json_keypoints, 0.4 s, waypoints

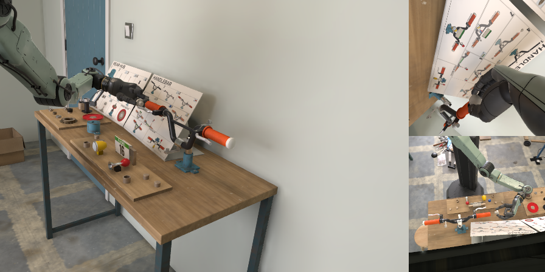R 385 530 183, 53 -84 -10, 83 54 -16, 24, tips 20 33 148, 30 75 150, 8 77 149, -13 52 67. Base. Camera 459 -721 498, 16 93 -33, 99 -13 11
{"arm": {"points": [321.9, 631.2, 194.8, 367.0, 518.2, 186.0, 403.7, 542.1, 179.1], "thumb": [19.7, 32.6, 148.3], "index": [30.2, 75.5, 149.8], "middle": [7.5, 76.6, 149.5], "ring": [-13.4, 51.6, 67.4]}, "base": [0.0, 0.0, 0.000]}

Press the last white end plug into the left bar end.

{"arm": {"points": [339.9, 616.3, 190.3, 391.8, 507.1, 189.0, 416.4, 522.9, 183.8], "thumb": [23.4, 64.0, 136.8], "index": [27.8, 58.4, 143.9], "middle": [7.3, 62.2, 143.0], "ring": [-13.3, 50.7, 67.9]}}
